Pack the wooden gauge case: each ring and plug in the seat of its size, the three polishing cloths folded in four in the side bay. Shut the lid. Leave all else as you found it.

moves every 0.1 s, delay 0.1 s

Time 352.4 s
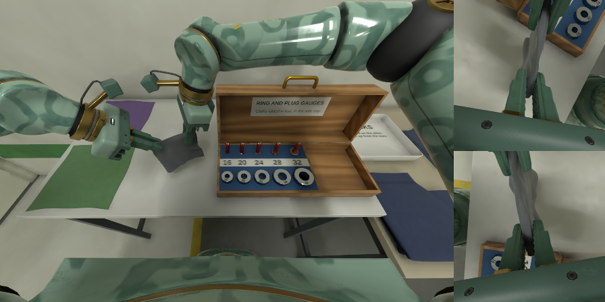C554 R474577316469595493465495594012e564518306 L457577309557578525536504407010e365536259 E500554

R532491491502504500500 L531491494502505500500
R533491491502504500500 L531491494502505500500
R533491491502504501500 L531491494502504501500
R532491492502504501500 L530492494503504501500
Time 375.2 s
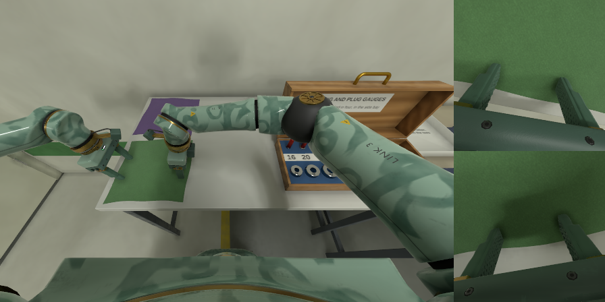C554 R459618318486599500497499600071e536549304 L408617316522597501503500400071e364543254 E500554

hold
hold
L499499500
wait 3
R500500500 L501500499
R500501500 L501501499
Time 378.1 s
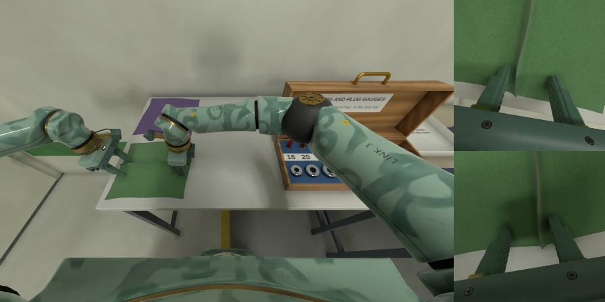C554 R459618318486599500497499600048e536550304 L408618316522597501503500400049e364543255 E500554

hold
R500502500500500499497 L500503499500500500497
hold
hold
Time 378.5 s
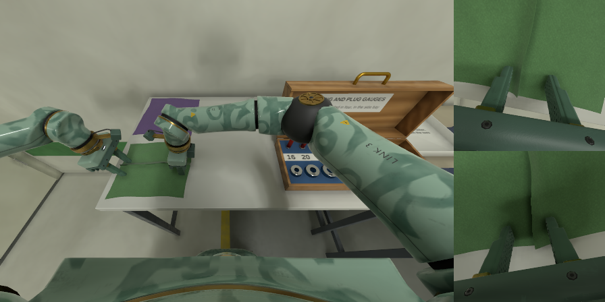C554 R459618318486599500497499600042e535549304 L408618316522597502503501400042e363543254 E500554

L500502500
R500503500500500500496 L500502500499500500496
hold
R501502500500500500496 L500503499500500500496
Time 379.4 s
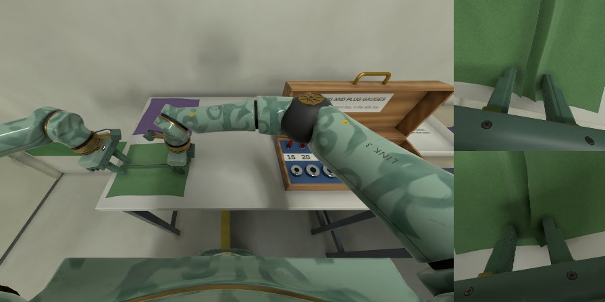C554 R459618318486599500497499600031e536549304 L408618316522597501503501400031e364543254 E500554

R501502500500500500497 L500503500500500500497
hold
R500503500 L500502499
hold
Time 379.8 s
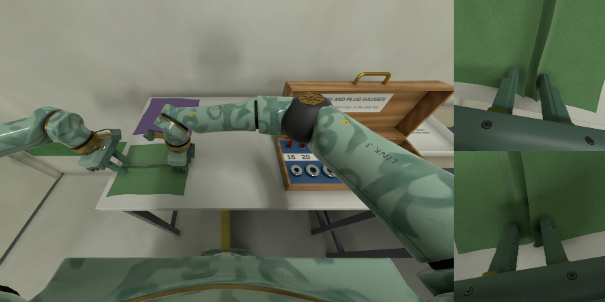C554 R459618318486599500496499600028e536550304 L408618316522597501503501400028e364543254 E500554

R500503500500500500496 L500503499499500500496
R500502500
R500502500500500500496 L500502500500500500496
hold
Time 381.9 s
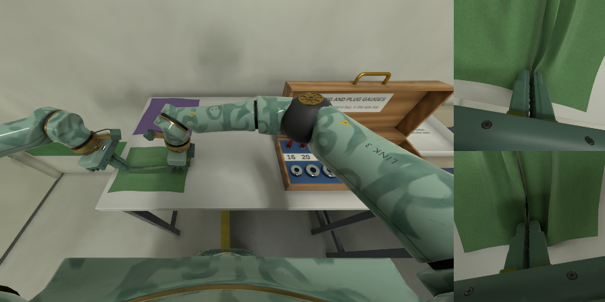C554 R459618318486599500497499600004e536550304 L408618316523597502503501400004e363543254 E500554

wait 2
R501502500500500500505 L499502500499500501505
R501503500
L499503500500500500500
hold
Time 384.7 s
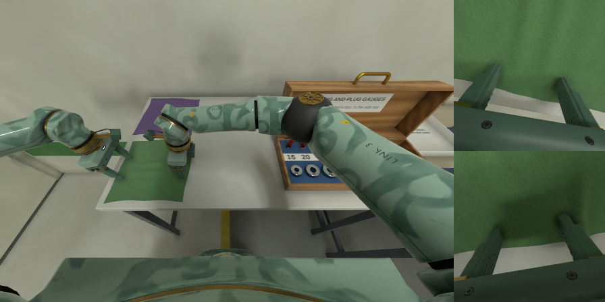C554 R459618318486599500497499600072e536549304 L408618316523597501503500400072e364543254 E500554

R500494500499501500500 L500495499
R500494500 L500495500
L500497500500500501500
hold
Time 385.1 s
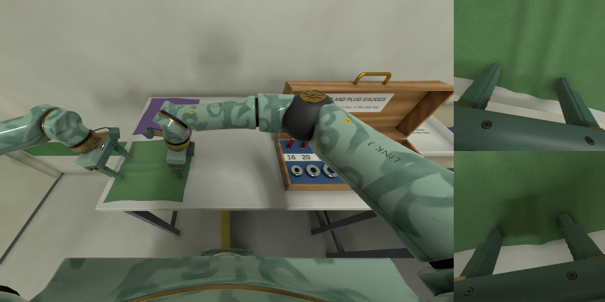C554 R459616318486599499497500600073e536548304 L408616316522597501503500400072e364543254 E500554

hold
hold
R500500500500500500496 L500500499500500500496
hold
R501500499500500500496 L500500499500500500496
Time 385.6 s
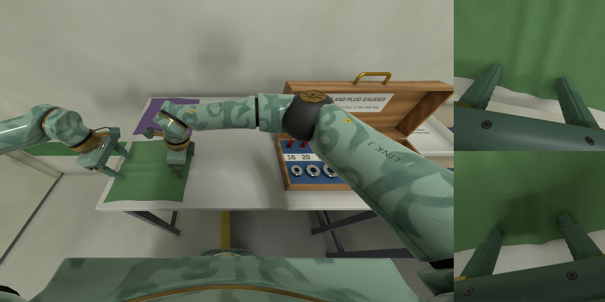C554 R459616318486599499497500600069e536548304 L408616316522598501503500400068e364543254 E500554

hold
R500499500500500500496 L500499500500500500496
hold
R500500500500500500496 L501500500500500500496
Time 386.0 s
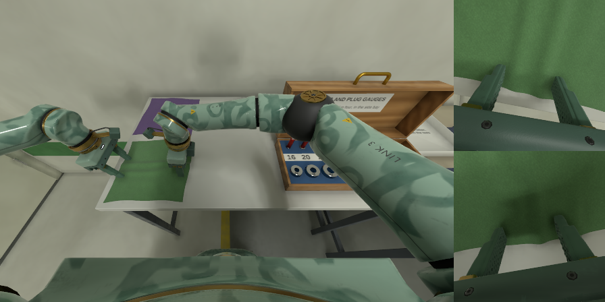C554 R459616318486599499497500600062e536548304 L408616316522598501503500400060e364543254 E500554

hold
R501500499500500500496 L500500499500500500496
hold
R500499500500500500496 L500499500500500500496
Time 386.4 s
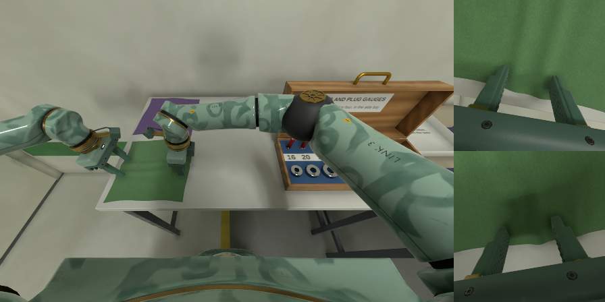C554 R459616318486599499497500600054e536548304 L408616316522598501503500400052e364543254 E500554

hold
R500500499500500500496 L501499500500500500496
R500500499
R500500499500500500496 L500500499500500500496
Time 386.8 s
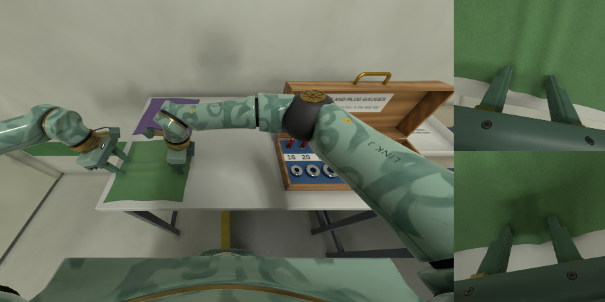C554 R459616318486599499497500600046e536548304 L408616316522598501503500400044e364543254 E500554

hold
R500499500500500500496
hold
hold
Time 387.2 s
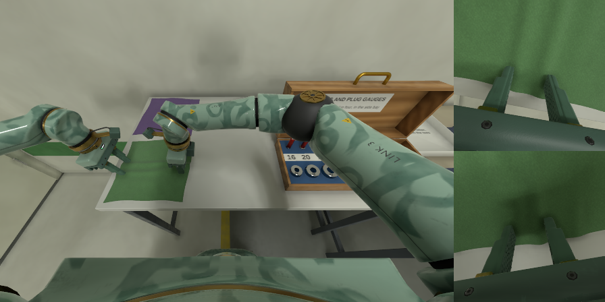C554 R459616318486599499497500600038e536548304 L408616316522598501503500400040e364543254 E500554

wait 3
R501502499 L500501500
R501505499 L500505500
R500506500 L501506499
L501503499500500500497
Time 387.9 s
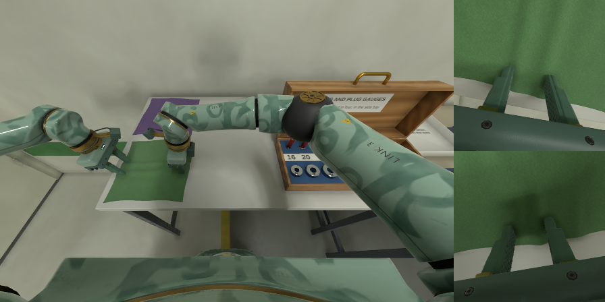C554 R459618318486599499497501600038e536549304 L408618316522598501503500400040e364543254 E500554

L500501499500500500496
hold
hold
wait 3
R500502500 L500502500500500500503
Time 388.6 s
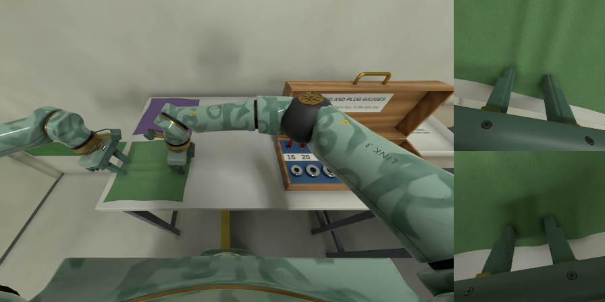C554 R459618318486599499497500600038e536549304 L408618316522598501503500400036e364543254 E500554

hold
hold
R500502500500500500496 L500502500500500500496
hold
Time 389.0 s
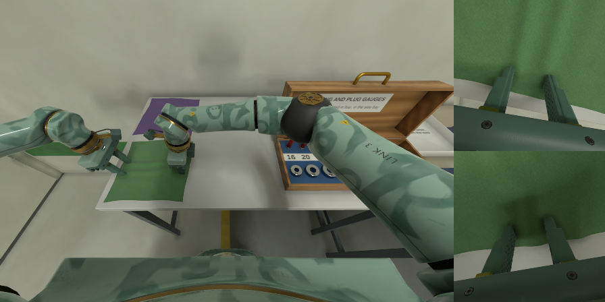C554 R459618318486599500497500600038e535549304 L408618316522598501503500400037e364543254 E500554

R500502500500500500496 L500502499500500500496
L500502499499500500497
R500502500499500500505
hold
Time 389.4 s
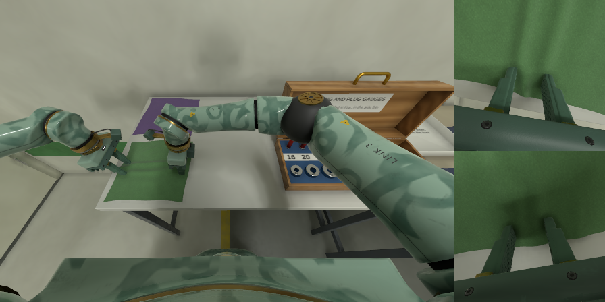C554 R459618318486599500497500600033e535549304 L408618316522598501503500400032e364543254 E500554

L500503500
hold
R500503499500500500496 L500502500500500500496
hold
R501502500500500500497 L500502499500500500497
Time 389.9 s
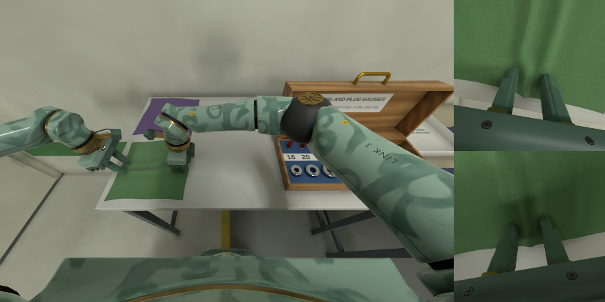C554 R459618318486599500497500600029e535549304 L408618316522598501504500400028e364543254 E500554

hold
R500502500499500500496 L500502499500500500496
hold
R500503499500500500497
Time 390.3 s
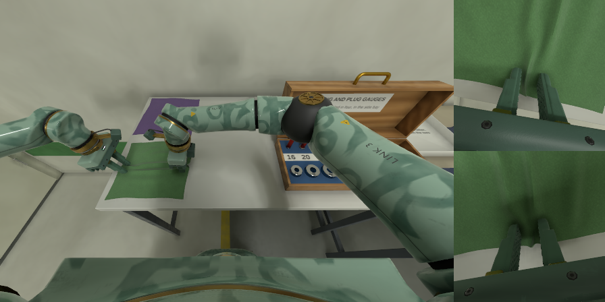C554 R459618318486599499497500600023e536549304 L408618316522598501503501400022e363543254 E500554

hold
R501502500500500500496 L500503500499500500496
hold
R501502500499500499497 L500502500500500500497
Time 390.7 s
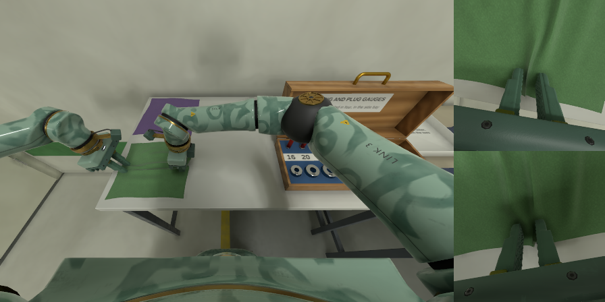C554 R459618318486599500497500600017e536549304 L408618316522598501504500400018e364543255 E500554

R500503500
R500503500500500500496 L500502499500501500496
hold
R501502499 L500502500499500500497
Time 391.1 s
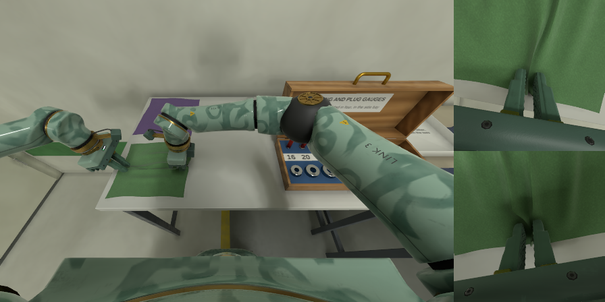C554 R459618318486599500497500600011e536549304 L408618316522598501503501400012e364543254 E500554

L500503500
R501502500500500500497 L500502500500500500497
hold
R500503500499500499497 L500502500500500500505
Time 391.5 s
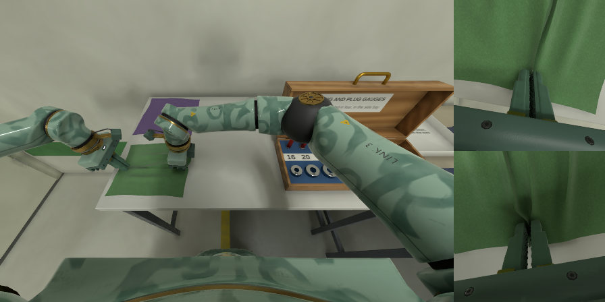C554 R459618318486599500497500600007e536549304 L408618316522598501503500400003e364543255 E500554

hold
R501503500500500500500 L500503499500500500497
R501502500
L500502500
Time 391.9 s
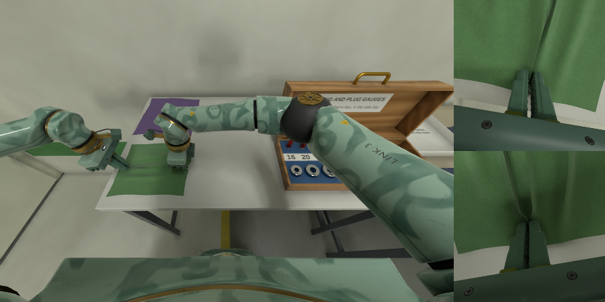C554 R459618318486599499497500600003e536549304 L408618316522597501503500400003e364543254 E500554

R501503500500500499505
hold
L500502500500500500505
R501502500
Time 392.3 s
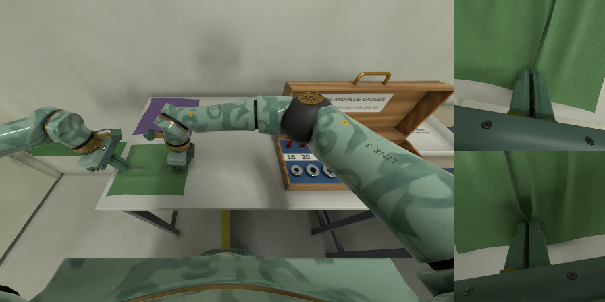C554 R459618318486599500497500600003e535549304 L408618316522597501503500400003e364543254 E500554

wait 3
R500499500 L500500500
R501496500 L500496500
R501491500 L500491500
R501486500 L500486499
R500484499 L500484499
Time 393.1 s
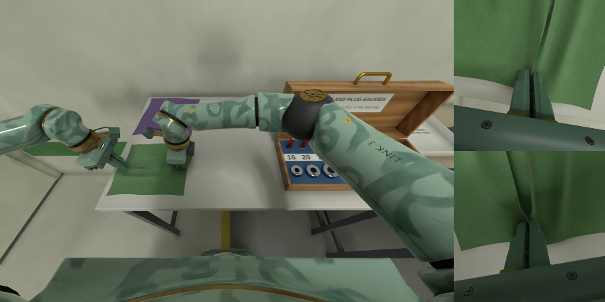C554 R459615318486599500497500600003e536547304 L408615316522597501503500400003e363542253 E500554

R500484499 L499483500
R500483500 L500483500
R501484500 L500484500
R501484500 L500484500
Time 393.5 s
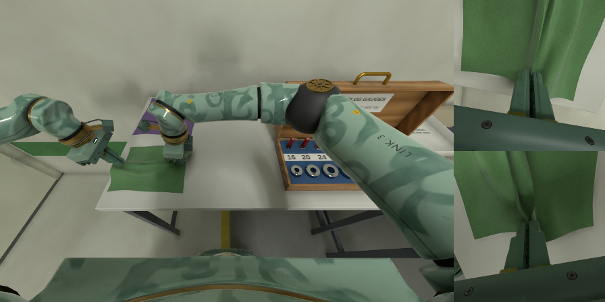C554 R459608318486599500497500600003e537543305 L408608316522597501503500400003e363541252 E500554

R500484500 L500484500
R500483500 L500484500
R501484499 L500483500
R501484500 L500483499
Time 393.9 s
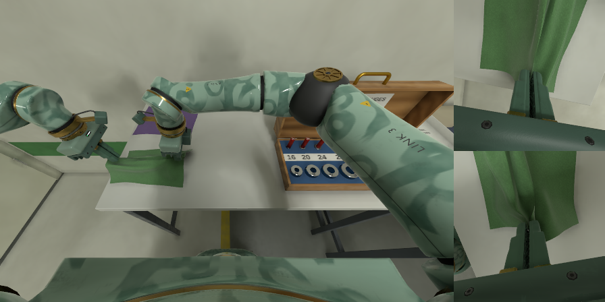C554 R459601318486599500497500600003e537538305 L408601316522597501503500400003e363539252 E500554

R500484500 L500484499
R500484500 L500484500
R500483500 L500484500
R501483500 L500483500
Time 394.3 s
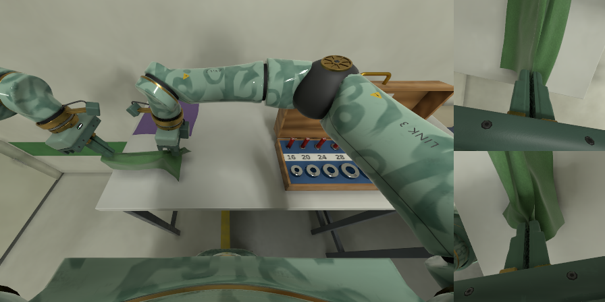C554 R459594318486599499497500600003e537534305 L408594316523597501503500400003e362538251 E500554

R501484499 L500483500
R501485499 L500484500
R500485500 L500485500
R500486500 L500487500
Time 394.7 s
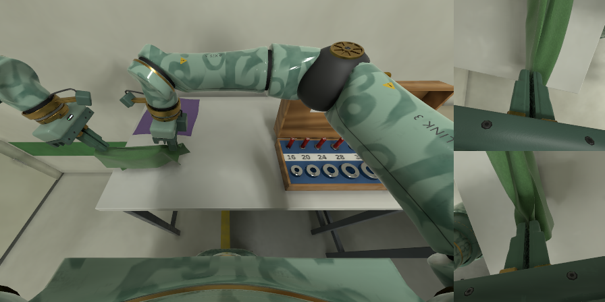C554 R459587318486599499497500600003e537530305 L408587316523597501503500400003e362536251 E500554

R501489500 L500489500
R501491500 L500491499
R500494500 L500494499
hold
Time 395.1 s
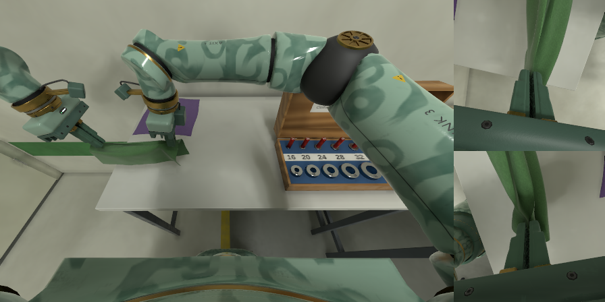C554 R459583318486599499497500600003e537528305 L408583316523597501503500400003e362536251 E500554

L500499500
hold
R501499499
hold
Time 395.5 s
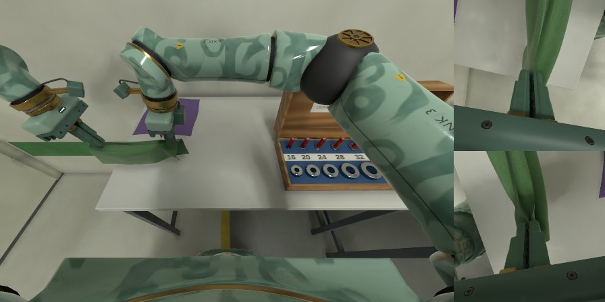C554 R459583318486599499497500600003e537527305 L408583316523597501503500400003e363536251 E500554

hold
hold
hold
hold
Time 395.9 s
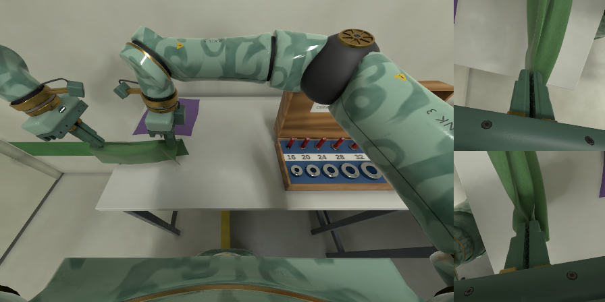C554 R459583318486599499497500600003e537527305 L408583316523597501503500400003e363536251 E500554

hold
hold
hold
hold
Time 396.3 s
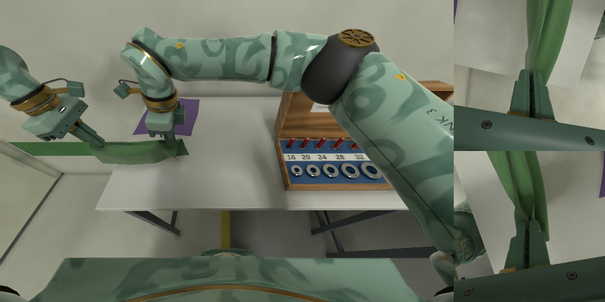C554 R459583318486599499497500600003e537527305 L408583316523597501503500400003e363536251 E500554

hold
hold
hold
hold
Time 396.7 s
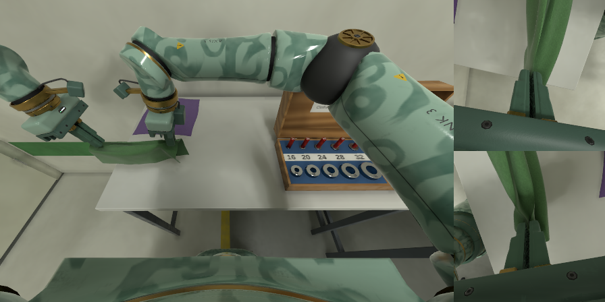C554 R459583318486599499497500600003e537527305 L408583316523597501503500400003e363536251 E500554

hold
hold
hold
R507499498500503500500 L507499502500502500500
R514498495501505499500 L514499505501505500500
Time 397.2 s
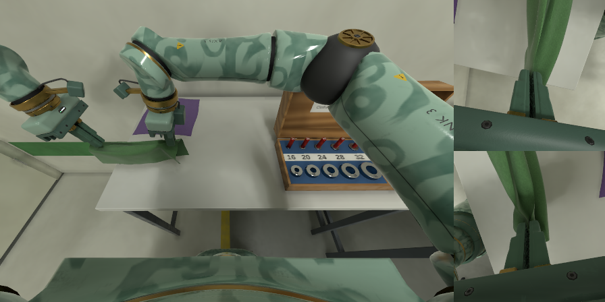C554 R460583317486599500498500600003e539527305 L409583316523597501502500400003e363536252 E500554

R523497493502508499500 L523498508501508500500
R528497491502510499500 L529498510502511500500
R532496490502512499500e531500505 L533497511502512500500
R532496490501513499500e530499503 L535497512503512499500e513496528
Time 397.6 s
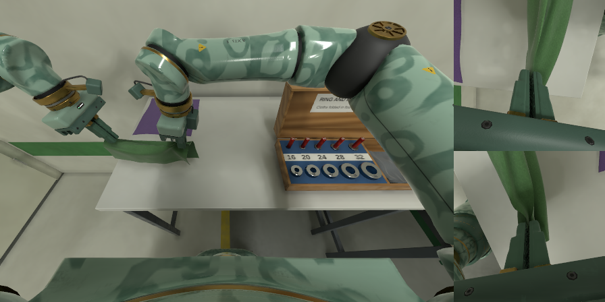C554 R471582314487599505512496599003e550526307 L420582320523597499487502401003e366536262 E500554

R532497490501513499500e529496501 L536497512503513499500
R532497489502512498500e527496500 L536497512503513499500
R532498489502512498500e526496499 L537497511502513499500
R530498490501513498500e523495498 L537498512502513499500
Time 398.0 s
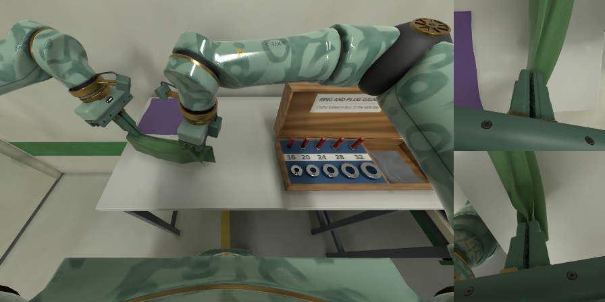C554 R484581310489599510531493595003e562525307 L436582326524597498469506405003e373534274 E500554

R530498491501514498500e524497498 L538498513503513499500
R529499491502513498500 L538499513503513499500
R528499492502513498500 L539499514503513498500
R528499492502514498500 L539499514503513498500
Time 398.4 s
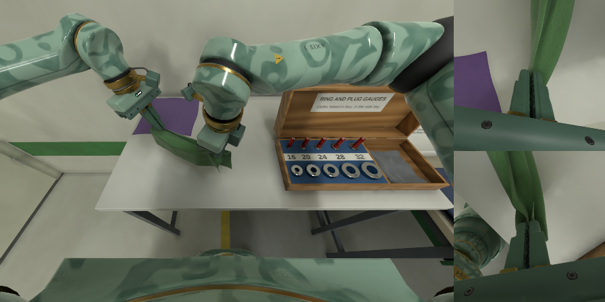C554 R496580306493599515549490587003e572523306 L452581331525597497451509413003e384534286 E500554

R527501492502514497500 L539501513503514498500
R526501493502514497500 L539502514503514498500
R524502495501514497500 L539503514503514498500
R523502495501514497500 L539503514503514498500
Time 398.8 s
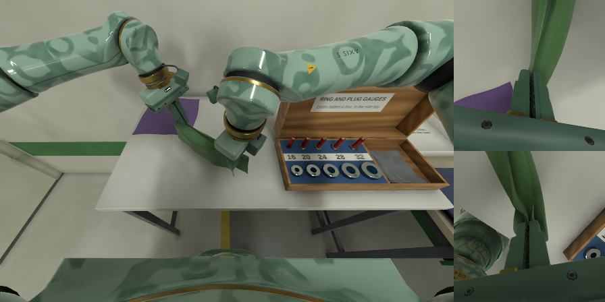C554 R507581304500598519566486574003e579522304 L469582337526596494435514426003e397534297 E500554

R522503495502513497500 L539503514502514497500
R522503496502513497500 L539504514502513497500
R522503497502514496500 L540504514503514497500
R521503498502514496500 L540504514503514497500
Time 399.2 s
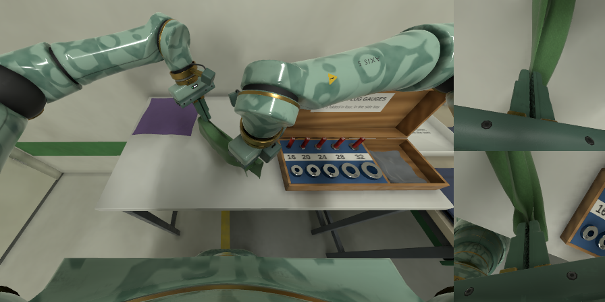C554 R517582302508597521578481559003e583522303 L486583343529595491421518441003e413535304 E500554

R519504498502514497500 L539504513503513497500
R519504498501514497500 L540504512503513497500
R519504498501514497500 L540503511503513497500
R518504499502513497500 L537503511503513498500
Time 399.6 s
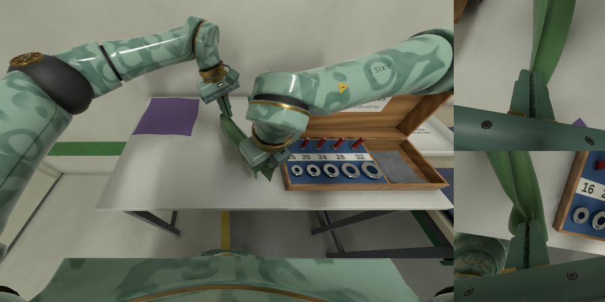C554 R525584302516596521588477541003e587522301 L503585348531594487412523458003e432535308 E500554

R515503500502511497500 L532503509503511498500
R513503500501509497500 L527502507503509498500
R509502499500507498500 L520501505502507498500
R506501499500505499500 L514500504502505499500
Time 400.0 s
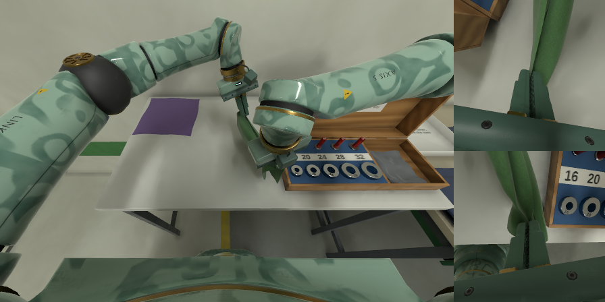C554 R530585302522595521592473528003e589522300 L515586351531594485408527472003e447536307 E500554

L507500503
R501500499 L502499501
hold
hold
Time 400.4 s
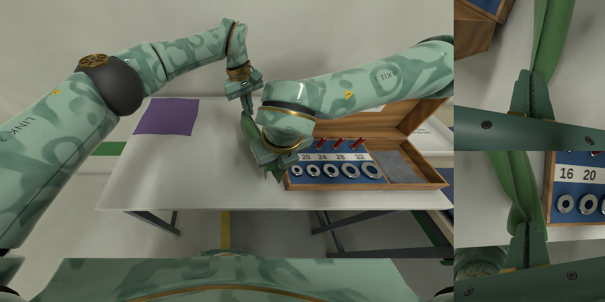C554 R531586303522595520593473526003e590522300 L517586351531594486407527474003e450535307 E500554

R499500499500500500500
hold
hold
hold
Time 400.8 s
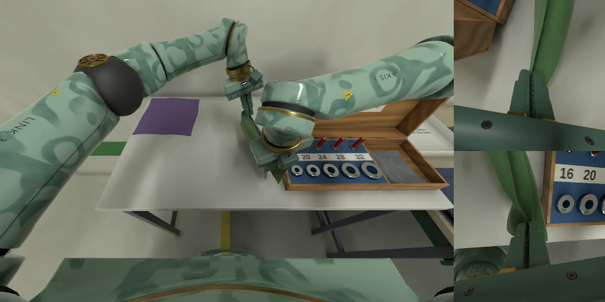C554 R531586303522595521593473525003e589522300 L517586351531594486407527474003e450535307 E500554

hold
hold
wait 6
R499503499 L499501500
R498506499 L498503500500500499500
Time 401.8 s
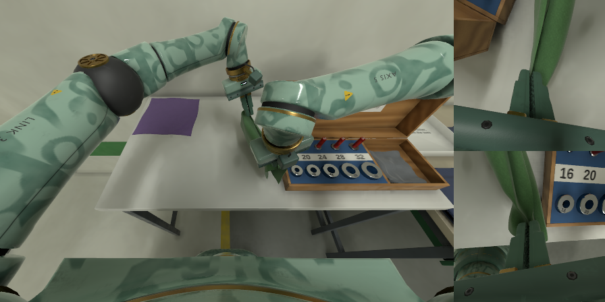C554 R531586303522595521593473525003e589523300 L517586351531594486407527474003e450536307 E500554

R496509498500499499500 L497506499
R495510498500499498500 L496509499501500499500
R496511498500500498500 L496511499501499498500
R495512498 L495512499
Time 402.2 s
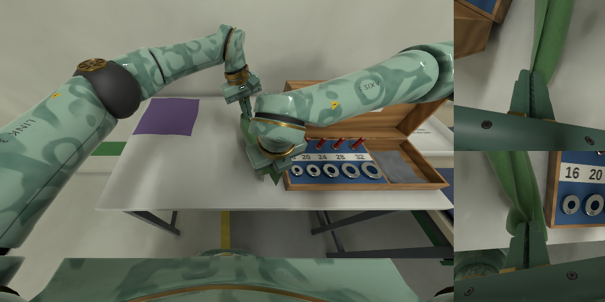C554 R530591302525595521592470526003e586525302 L516590351533593486408529474003e447538307 E500554

R494512498500500499500 L494512498500500498500
R493511497500499498500 L492511498
R491510496501499498500 L490510497501500498500
R489508496 L489508497
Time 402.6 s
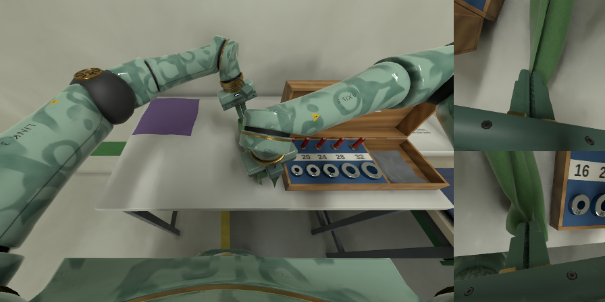C554 R527595302527594522591468526003e581528304 L513595350536592487409532475003e442542307 E500554

R489507496500500499500 L488507497
R489506496500500498500 L489506497500500499500
R488506496 L488506496501500498500
R487506495500500499500 L487505496
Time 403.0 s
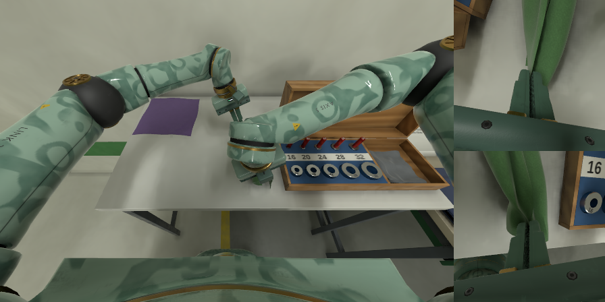C554 R522598300529593522591466525003e574530306 L509598349537592487409534475003e435544307 E500554

R487506495500500499500 L487505496500499498500
R488505496500499498500 L488505497
R488505496500499498500 L488505497500500498500
R487505495 L488505496501500498500
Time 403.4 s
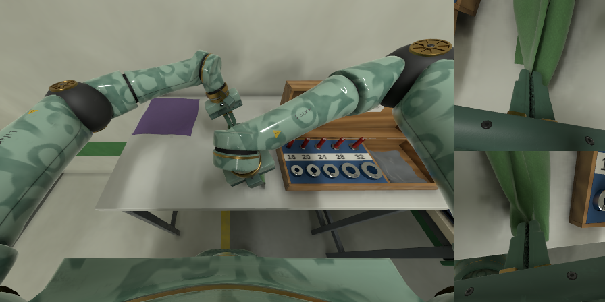C554 R517601299531592523590464525003e567531307 L504600348540591488410536475003e428546307 E500554

R487505495500500499500 L487505496501500498500
R487505495501500498500 L487505496501500498500
R488505496501500498500 L487504496
R488505496500499498500 L487504496500500498500
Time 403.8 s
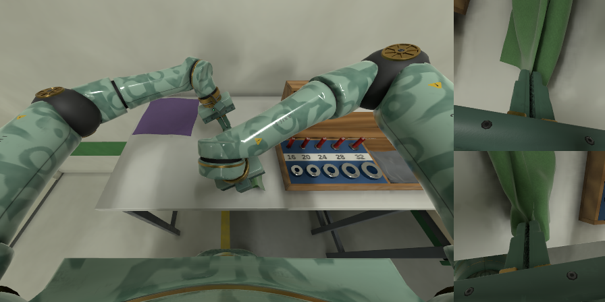C554 R513603298533591524589461524003e559533308 L499603346542590489411538476003e421549305 E500554

R487505496500499498500 L488505496500500498500
R487504495500500498500 L488505496501499498500
R487504495501500498500 L487504496501499498500
R487505495501500498500 L488504496501500497500
